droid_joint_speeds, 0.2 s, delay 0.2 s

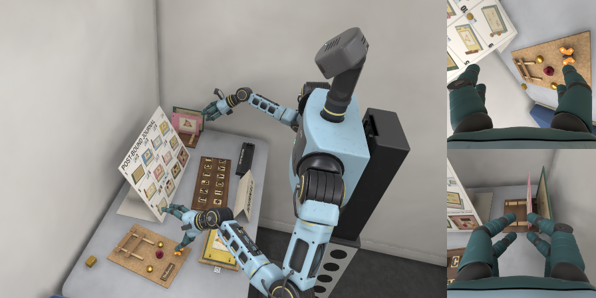R joints -9 33 25 94 56 -53 67, 511 -496 162, 76 5 -64, 1 -100 -7, 15, tips 19 -16 131, 19 16 131, -19 17 131, -19 -16 131. L joints -1 41 -36 119 3 -53 15, 470 158 121, 70 -17 -69, -51 56 -66, 112, tips 18 71 128, 19 -72 128, -19 -71 128, -19 71 128. Torso joints 761. Base. Camera 254 830 1083, 9 -76 -64, -98 -19 9

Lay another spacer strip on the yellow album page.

[0.00, 0.00, 0.00, 0.00, 0.00, 0.00, 0.00, 0.86, 0.000, 0.000, 0.000, 0.000, 0.000, 0.000, 0.000, 0.000, 0.000, 0.000, 0.000, 0.000, 0.06, -0.65, 0.51, -0.45, 0.30, 0.17, 0.79, 0.00, 0.000, 0.000, 0.000, 0.000, 0.000, 0.000, 0.000, 0.000, 0.000, 0.000, 0.000, 0.000, 0.000, 0.000, 0.000, 0.00]
